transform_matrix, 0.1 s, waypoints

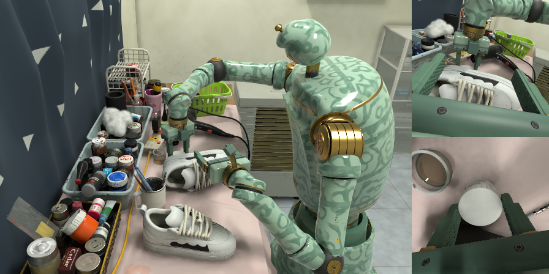R 580 -74 48, 0 1 -100, -81 -59 -1, 56. L 464 137 190, 40 -92 -2, -92 -40 -2, 92. Camera 509 1079 770, -2 -87 -49, -100 1 2
right matrix: 0.591 -0.807 0.000 0.580 -0.807 -0.591 0.010 -0.074 -0.008 -0.006 -1.000 0.048; gripper: 0.056
left matrix: -0.007 -0.916 0.400 0.464 -0.025 -0.400 -0.916 0.137 1.000 -0.016 -0.020 0.190; gripper: 0.092

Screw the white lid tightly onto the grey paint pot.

right matrix: 0.591 -0.807 0.003 0.580 -0.807 -0.591 0.011 -0.074 -0.008 -0.009 -1.000 0.048; gripper: 0.068
left matrix: 0.004 -0.912 0.409 0.464 -0.030 -0.409 -0.912 0.136 1.000 -0.008 -0.029 0.190
